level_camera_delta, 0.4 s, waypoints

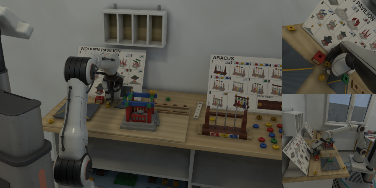R -174 720 1618, 0 100 -1, -1 1 100, 21, tips 22 46 177, 33 88 178, 9 88 178, -14 57 90, -30 55 81. Base. Camera 751, 0 39 92, 100 -1 0

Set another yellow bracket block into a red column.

R501475496500501500485t501514497i499495499m500494498r500501494l501502495
